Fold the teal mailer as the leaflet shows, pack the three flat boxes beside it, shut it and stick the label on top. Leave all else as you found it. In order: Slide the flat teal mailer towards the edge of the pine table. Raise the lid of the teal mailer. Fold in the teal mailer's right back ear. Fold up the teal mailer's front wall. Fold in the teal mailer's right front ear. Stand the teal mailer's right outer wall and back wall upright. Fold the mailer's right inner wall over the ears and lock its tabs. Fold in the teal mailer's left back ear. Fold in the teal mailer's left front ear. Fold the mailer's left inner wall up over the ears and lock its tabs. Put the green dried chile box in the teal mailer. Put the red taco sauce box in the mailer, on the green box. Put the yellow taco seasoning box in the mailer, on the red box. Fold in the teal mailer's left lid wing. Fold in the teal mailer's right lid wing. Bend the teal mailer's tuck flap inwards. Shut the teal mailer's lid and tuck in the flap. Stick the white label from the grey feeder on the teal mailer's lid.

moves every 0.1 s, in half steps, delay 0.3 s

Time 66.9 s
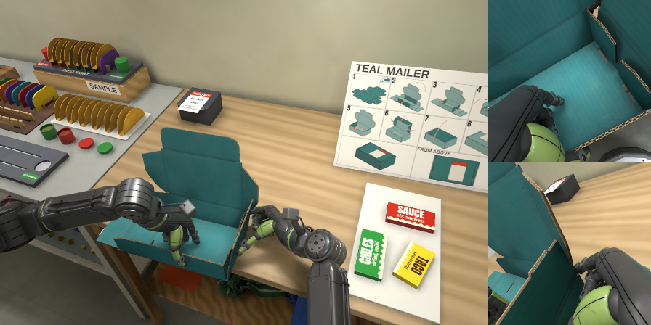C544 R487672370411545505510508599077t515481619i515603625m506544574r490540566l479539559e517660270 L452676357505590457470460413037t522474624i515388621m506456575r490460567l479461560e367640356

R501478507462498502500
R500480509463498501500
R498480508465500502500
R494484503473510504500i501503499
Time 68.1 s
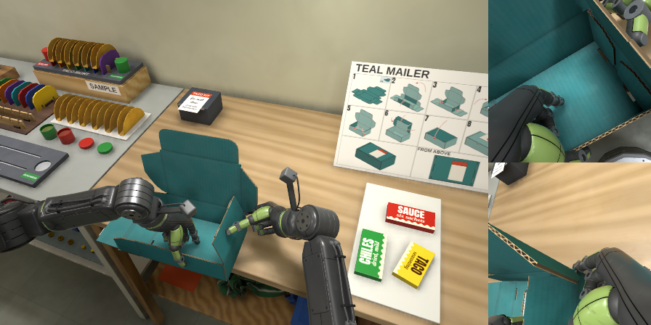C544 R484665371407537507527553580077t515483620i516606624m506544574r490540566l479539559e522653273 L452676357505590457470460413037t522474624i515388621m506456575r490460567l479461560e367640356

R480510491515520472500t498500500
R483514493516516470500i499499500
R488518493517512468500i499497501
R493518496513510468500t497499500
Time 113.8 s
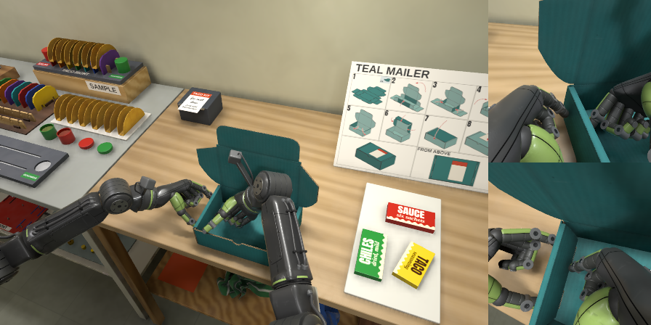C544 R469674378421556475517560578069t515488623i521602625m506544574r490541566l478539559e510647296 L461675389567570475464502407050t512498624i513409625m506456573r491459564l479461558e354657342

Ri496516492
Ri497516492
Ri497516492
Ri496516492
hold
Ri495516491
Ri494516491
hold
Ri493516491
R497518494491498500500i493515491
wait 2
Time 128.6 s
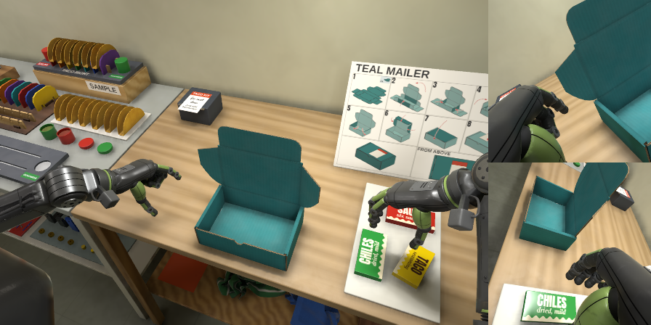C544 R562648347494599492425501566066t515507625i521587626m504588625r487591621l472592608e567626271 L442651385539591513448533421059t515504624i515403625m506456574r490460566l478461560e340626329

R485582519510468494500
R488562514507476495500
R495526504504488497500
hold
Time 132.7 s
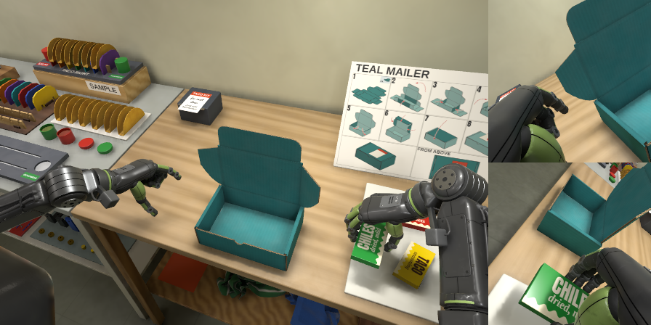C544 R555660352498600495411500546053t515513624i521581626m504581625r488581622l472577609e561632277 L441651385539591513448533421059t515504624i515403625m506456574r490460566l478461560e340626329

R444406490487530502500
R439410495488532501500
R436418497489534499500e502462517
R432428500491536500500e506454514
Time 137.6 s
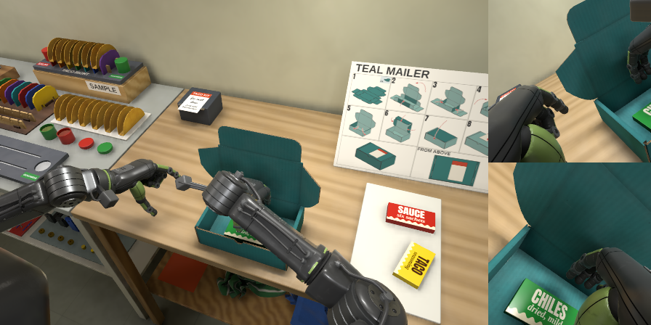C544 R490662375500600501537500593068t515505624i521588626m504589625r488589621l473587610e537633301 L441652385539591513448533421059t515504624i515403625m506456574r490460566l478461560e340626329

R561420458502502505500
R565422464502502505500
R570426472502502505500
R578434485502502505500
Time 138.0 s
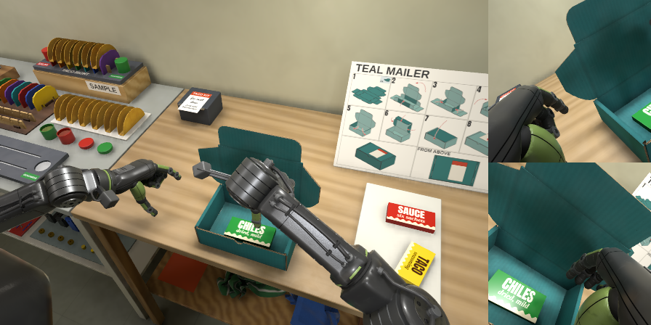C544 R502645365495600502539500592068t515505624i521588626m504589625r488589621l473587610e548628295 L442651385539591513448533421059t515504624i515403625m506456574r490460566l478461560e340627330

R589450500500502504500
R596474516
R596502529
R591528533501500498500
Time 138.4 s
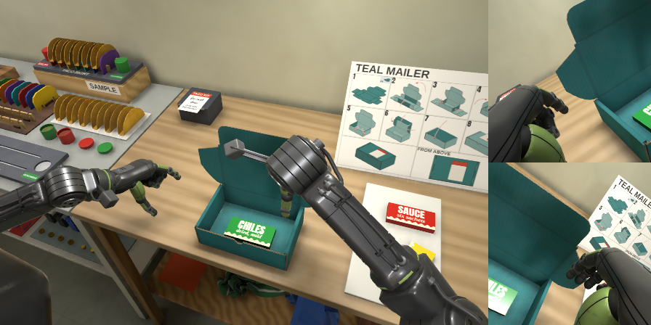C544 R517629360491600504540500592068t515505624i521588626m504589625r488589621l473587610e557622289 L441652385539591513448533421059t515504624i515403625m506456574r490460566l478461560e340626329

R587544533500500496500e513508475
R583554531500500496500e510508481
R581556530500498496500
R581562528500498496500
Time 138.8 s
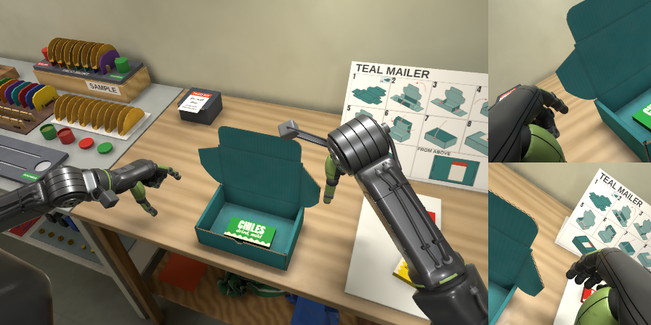C544 R537629365490599503540501592068t515505624i521588626m504589625r488589621l473587610e562621283 L441652385539591513448533421059t515504624i515403625m506456574r490460566l479461560e340627329

R580562525500498496500
R579564522499498493500
R577566521
R576566518498498495500
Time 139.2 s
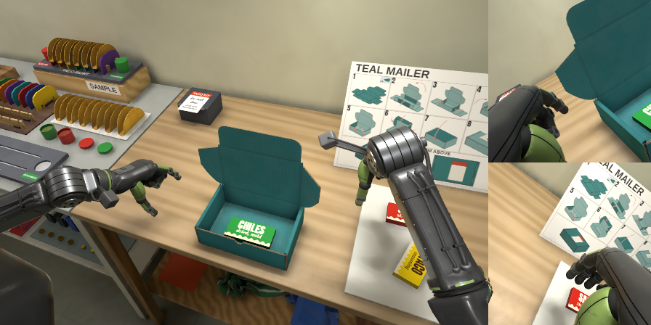C544 R555641372493600502539501592068t515505624i521588626m504589625r488589621l473587610e564623279 L441652385539591513448533421059t515504624i515403625m506456574r490460566l478461560e340627329

R576566516498498495500
R576566516501498494500
R576568516501500494500
R558552511500500496500
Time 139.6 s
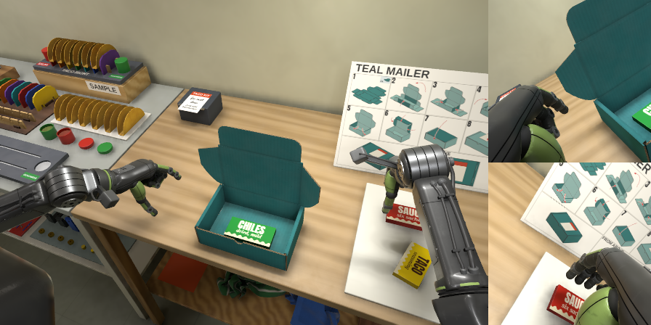C544 R573655377496600500538501593068t515506624i521588626m504589625r488589621l473587610e563625280 L441651385539591513448533421059t515504624i515403625m506456574r490460566l478461560e340626329

R527524505
hold
hold
hold
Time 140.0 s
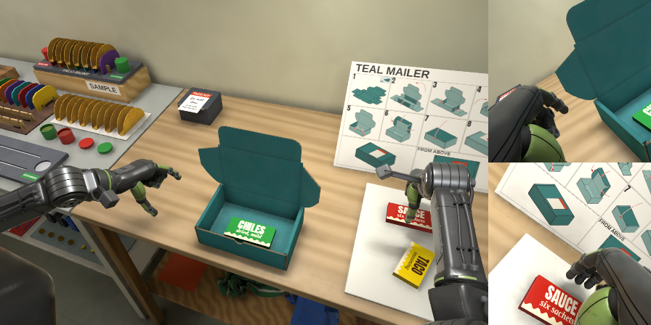C544 R588669380499600500537501593068t515506624i521588626m504589625r488589621l473587610e559626285 L442652385539591513448533421059t515504624i515403625m506456574r490460566l478461560e340626329

R498522499
R499544502
R497546501
R498534499
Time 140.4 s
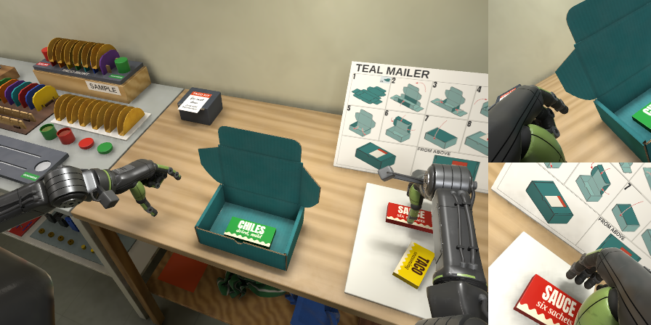C544 R589670380500600500537500593068t515506624i521588626m504589625r488589621l473587610e559626285 L441651385539591513448533421059t515504624i515403625m506456574r490460566l478461560e340626329

R499518497
R499504497
hold
hold
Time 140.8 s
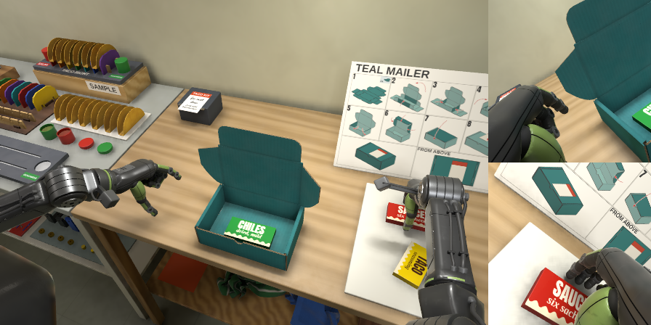C544 R589679381500600500537500593068t515506624i521588626m504589625r488589621l473587610e556629286 L442652385539591513448533421059t515504624i515403625m506456574r490460566l479461560e340626329

Rt500513500i500489500m500488500r500488500l500492499
hold
Rt500512500i500490500m500488500r500488500l500493499
Rt499500500i500500499m500501500r500501500
Rt500506499i500499499m500501499r500501500
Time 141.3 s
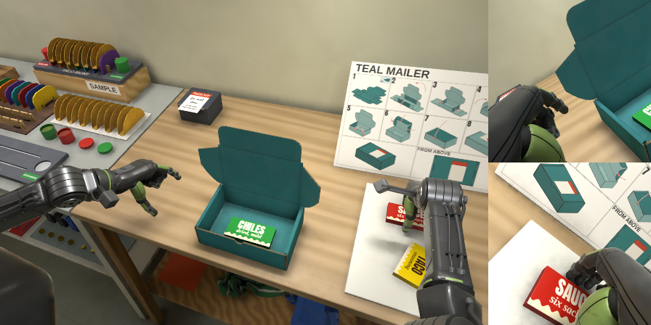C544 R589680381500600500537500593062t515508624i521585626m504586625r488586621l473585610e556629286 L441652385539591513448533421059t515504624i515403625m506456574r490460566l478461560e340626329

Rt500511499i500497499m500500499r500499500l500499500
Rt500512499i500495500m500497499r500499500
Rt500512499i500493500m500495500l500498500
Ri500492500r500498500
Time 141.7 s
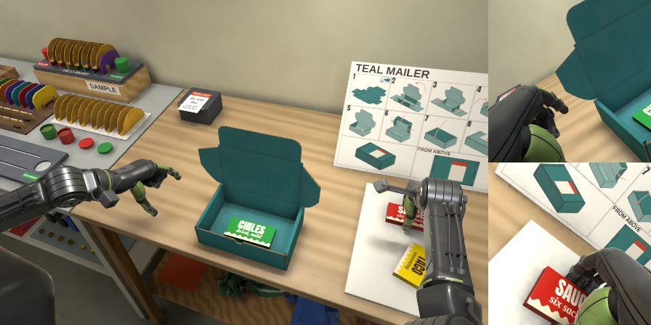C544 R589680381500600500537500593052t515513624i521580625m504580625r488580622l473578609e556629286 L441652385539591513448533421059t515504624i515403625m506456574r490460566l479461560e340626329

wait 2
R497468496
R492438493497500501500
R468424478494498506500
R444430461492498511500e531484469
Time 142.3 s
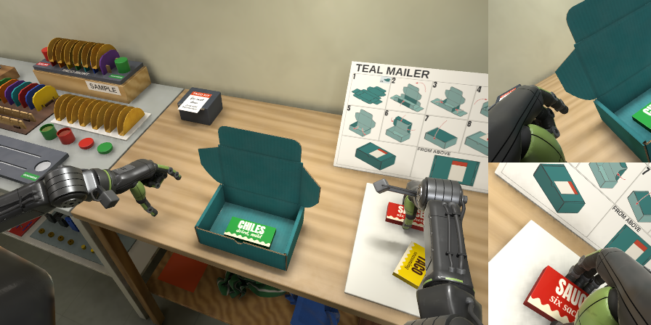C544 R589680381500600500537500593050t516514624i521579626m504579626r487579622l473576609e556629286 L441652385539591513448533421059t515504624i515403625m506456574r490460566l479461560e340626329

R433432452488498514500
R430430453488498514500
R429430455489498512500
R430432458491498513500
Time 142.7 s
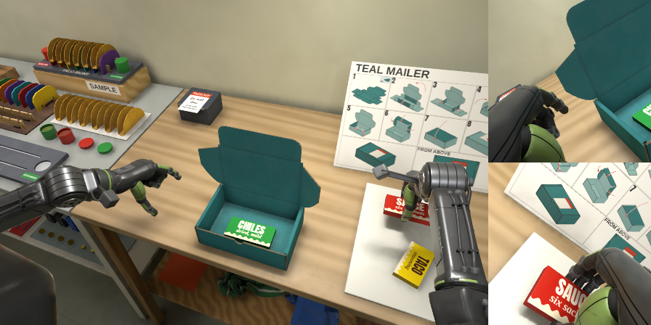C544 R583666377496600497536505593050t516514624i521579626m504579626r487579622l473576609e561626281 L441652385539591513448533421059t515504624i515403625m506456574r490460566l479461560e340626329

R429432459492498511500
R423430461493498510500
R420432463493498508500
R417438464494498506500
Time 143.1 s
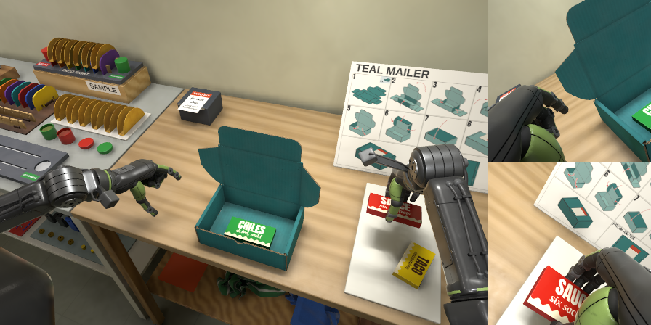C544 R567652367487599489534515593050t516514624i521579626m504579626r487579622l473576609e565623277 L441652385539591513448533421059t515504624i515403625m506456574r490460566l478461560e340626329

R412442469
R407448475498500504500
R400462483499500502500
R396476491501500498500e484478534
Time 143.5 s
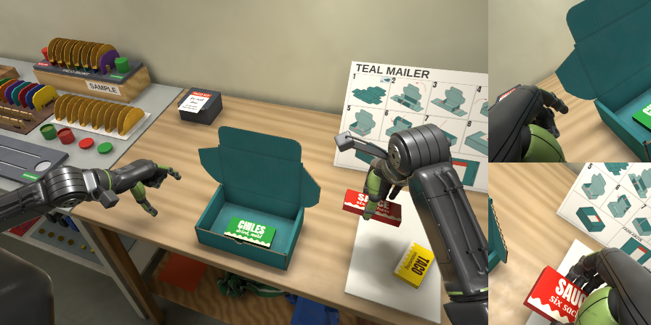C544 R551638359483597485532520592050t516514624i521579626m504579626r487579622l473576609e566620277 L441652385539591513448533421059t515504624i515403625m506456574r490460566l478461560e340626329

R396498503503500495500e480480537
R399518514506502494500e466498545
R407540525508502493500e460516544
R417554532509502491500t499512498m501496499
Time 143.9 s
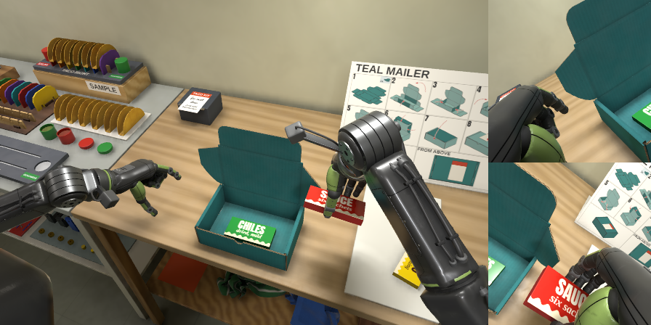C544 R530630355483597484532521592050t516514624i521579626m504579626r487579622l473576609e563618283 L441652385539591513448533421059t515504624i515403625m506456574r490460566l478461560e340626329

R426562535507502490500
R430568537509502491500
R439572537509502491500
R444576540509502491500
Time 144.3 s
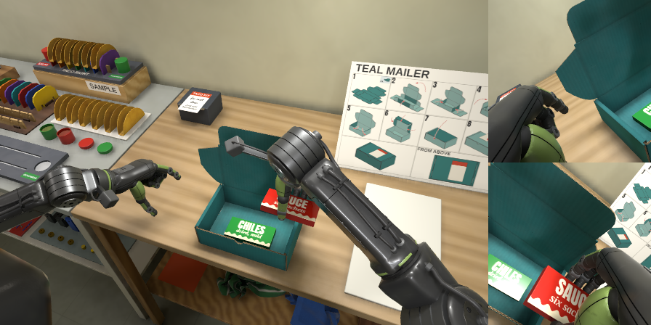C544 R510638361489599490535514593050t515514624i521579626m504579626r487579622l473576609e555619292 L441652385539591513448533421059t515504624i515403625m506456574r490460566l479461560e340626330

R448578542510502490500
R450578539509502491500
R470576522506500494500
R490574506e488528493
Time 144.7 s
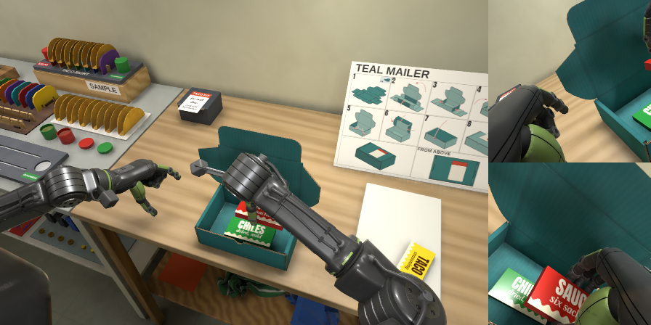C544 R496654370495600495537506593050t515514624i521579626m504579626r487579622l473576609e544627299 L441652385539591513448533421059t515504624i515403625m506456574r490460566l478461560e340626329

R502560496502500501500
R505542496
R504522497
hold
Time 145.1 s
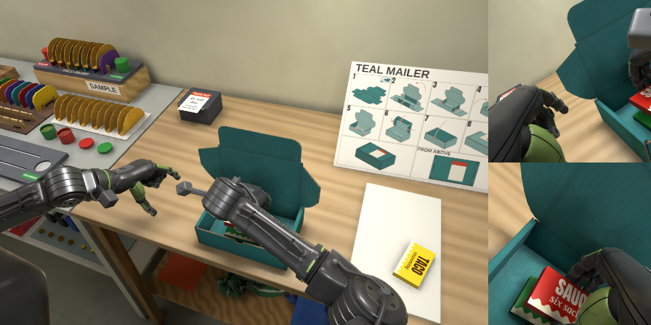C544 R489672376500600499538501593050t515514624i521579626m504579626r487579622l473576609e536634302 L441652385539591513448533421059t515504624i515403625m506456574r490460566l478461560e340627330

hold
hold
Rt500509499i500496499m500498499
Rt500503500i500499500m500499500r500499500
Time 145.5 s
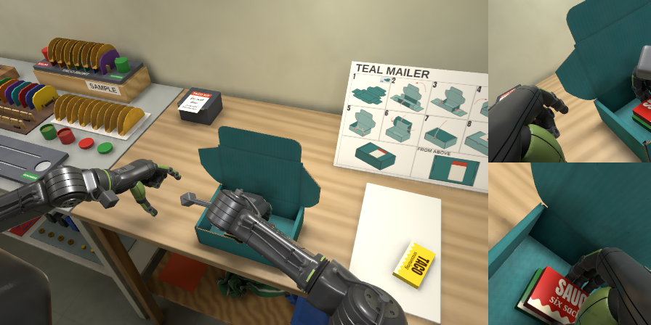C544 R489677376500600500538500593050t515514624i521579626m504579625r487579622l473576609e536636300 L441651385539591513448533421059t515504624i515403625m506456574r490460566l478461560e340627330

Rt500499500i500501500m500501500r500501500l500501500
Rt500497500i500503500m500503500r500504500l500504500
Rt500496500i500505500m500505500r500506500l500506500
Rt500492500i500509500m500508500r500508500l500511500
Rt500494500i500506500
Rt500497500
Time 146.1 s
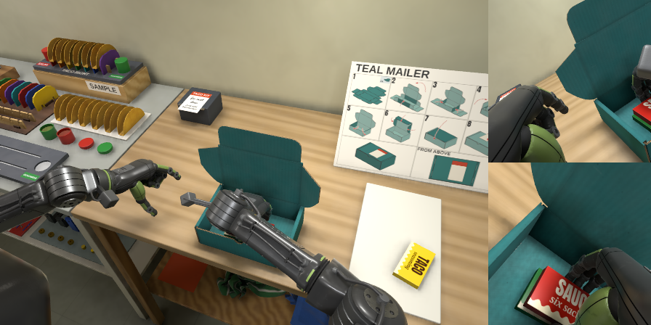C544 R489678376500600500538500593055t515511624i521581625m504581625r487582622l473579609e536636300 L441652385539591513448533421059t515504624i515403625m506456574r490460566l478461560e340627330

Rl500502499
Rl500502499
R499492497
R501462498l501499501
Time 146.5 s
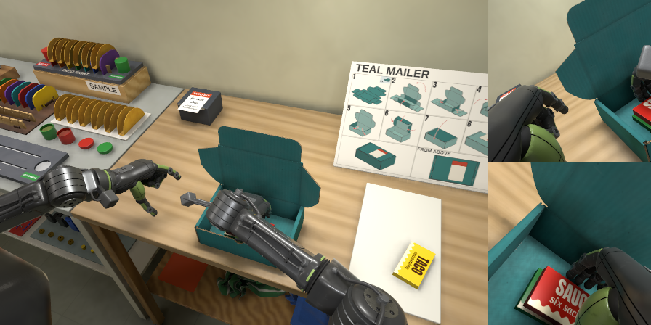C544 R489678376500600500538500593068t515505624i521588626m504588625r487588622l472589609e536636300 L441652385539591513448533421059t515504624i515403625m506456574r490460566l478461560e340627330

R502426496
R508408493501498498500l500499500
R515408490500496496500l499501500e516452513
R525406484499492493500
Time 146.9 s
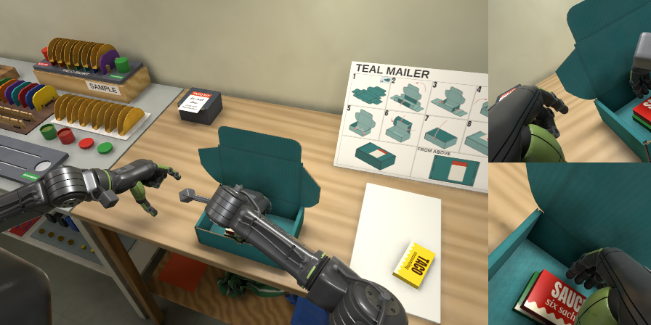C544 R489672377500600500538500593068t515505624i521588626m504589625r487589622l473590609e536635301 L441652385539591513448533421059t515504624i515403625m506456574r490460566l478461560e340627330

R535404478499488490500l500501500
R538404475499488490500
R538404475499488490500
R540404476497486489500
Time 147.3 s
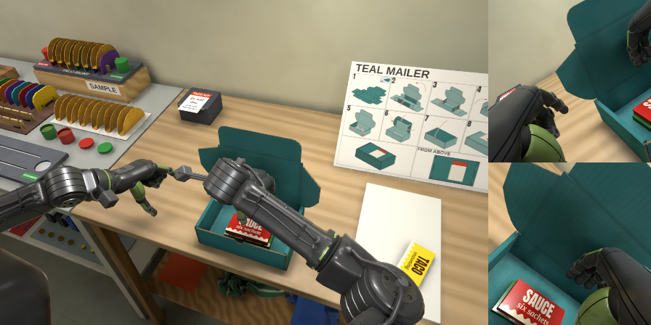C544 R493652374504600500534499594068t515505624i521588626m504589625r487589622l472590609e540626303 L441652385539591513448533421059t515504624i515403625m506456574r490460566l478461560e340627330

R545406476497484489500e531438489
R546406475497482489500e531442485
R549408472496480491500e527448483
R554414472494478490500e531456476
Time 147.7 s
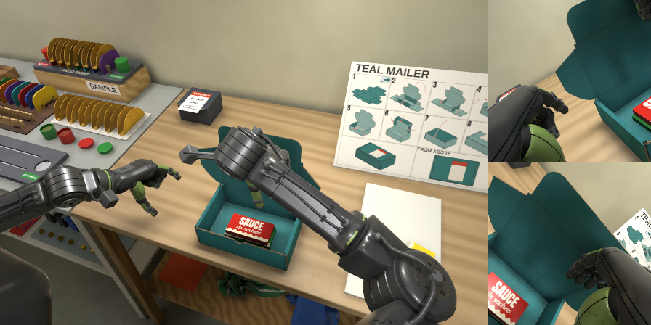C544 R502632369512599499524498597068t515505624i521588626m504589625r487589622l472590609e546615302 L441652385539591513448533421059t515504624i515403625m506456574r490460566l479461560e340627330

R564422471493474492500e534460471
R570438472492470493500e540470460 Le502502501
R574462472491468495500
R579484472492466498500
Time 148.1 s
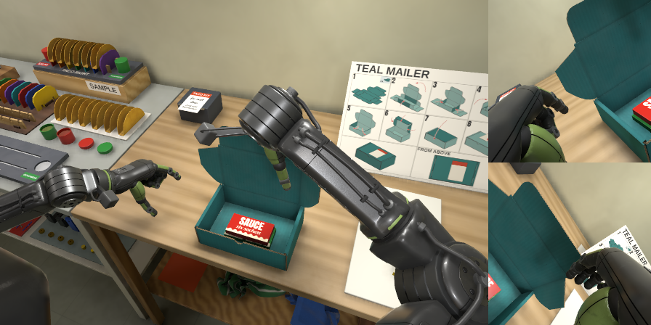C544 R513613363519598499507500600068t515505624i521588626m504589625r487589622l472590609e553603298 L441651385539591513448533421059t515504624i515403625m506456574r490460566l478461560e340626329

R580510475493464501500
R580536477494466503500
R578552478495468504500
R574564481494470506500
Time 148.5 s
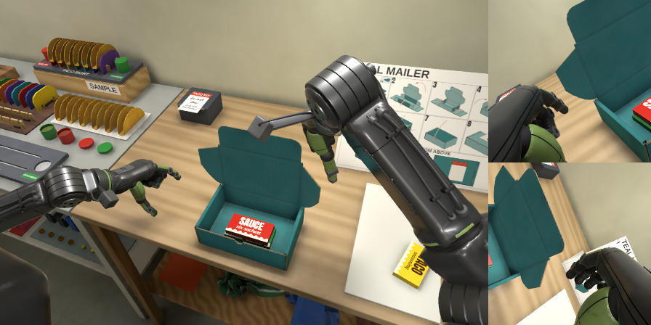C544 R529606358522597498483506598068t515505624i521588626m504589625r487589622l472590609e561599288 L441652385539591513448533421059t515504624i515403625m506456574r490460566l478461560e340626329

R571572482493472508500
R566578483496474507500
R563582484498476508500
R562584486498478508500
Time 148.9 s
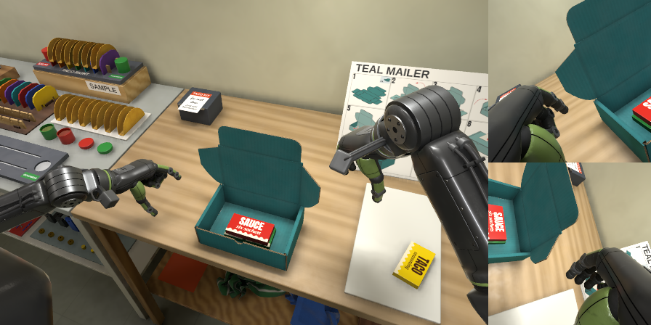C544 R546619354519598498460509591068t515505624i521588626m504589625r487589622l472590609e569608275 L441652385539591513448533421059t515504624i515403625m506456574r490460566l478461560e340626329

R561584488498478508500
R559584487498480508500
R557586487500482509500
R557586487500482509500
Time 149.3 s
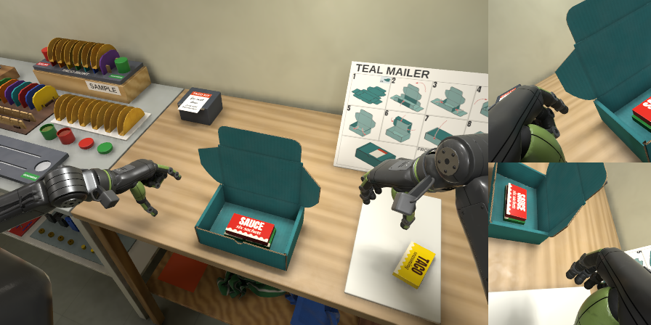C544 R559637351512599499444508582068t515505624i521588626m504589625r487589622l472590609e572616266 L441651385539591513448533421059t515504624i515403625m506456574r490460566l478461560e340626329

R557586487500482509500
R555586487500482509500
R552578487500482509500
R532548492
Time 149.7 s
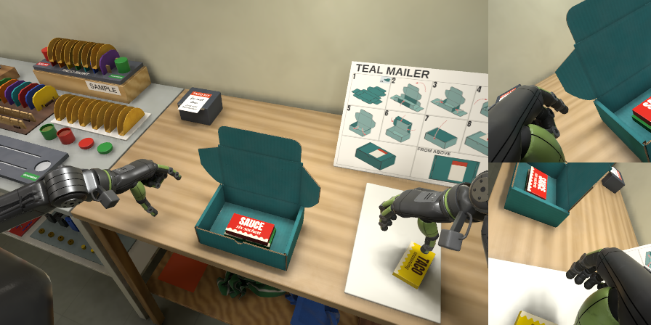C544 R572656349505600500432504573068t515505624i521588626m504589625r487589622l472590609e571623263 L442651385539591513448533421059t515504624i515403625m506456574r490460566l478461560e340626329

R511514497
hold
hold
hold
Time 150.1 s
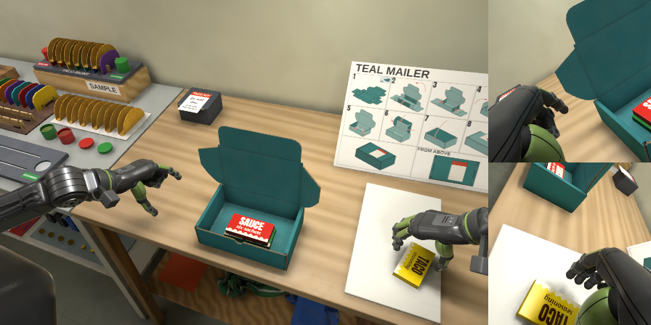C544 R581670347499600500425499566068t515505624i521588626m504589625r487589622l472590609e568626267 L442652385539591513448533421059t515504624i515403625m506456574r490460566l478461560e340626329

hold
R502522496500498500500
R505544496500496500500
R502546496
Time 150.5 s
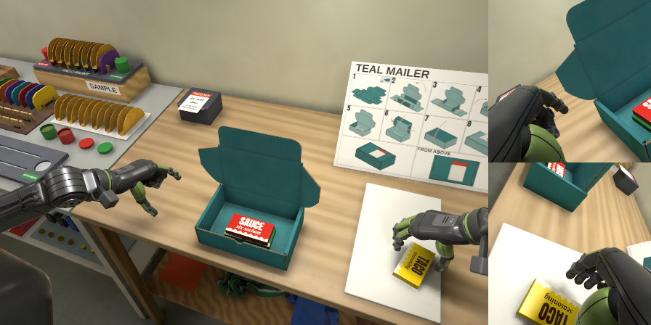C544 R581670347500600500425500567068t515505624i521588626m504589625r487589622l472590609e568626267 L441651385539591513448533421059t515504624i515403625m506456574r490460566l478461560e340626329

R498534499
R499518497
hold
hold
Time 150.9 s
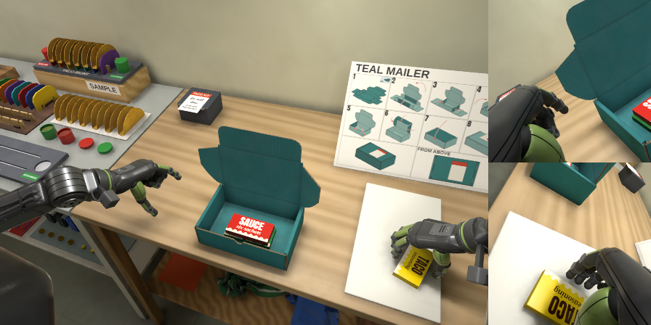C544 R582678347500600500424500565068t515505624i521588626m504589625r487589622l472590609e567629269 L442652385539591513448533421059t515504624i515403625m506456574r490460566l478461560e340626329

Rt500513500i500489500m500488500r500489500l500489500
R498498499r500488500
Rt500512500i500489500m500488500r500488500l500490499
Rt500499500i500500499m499500500r500500499l500497500
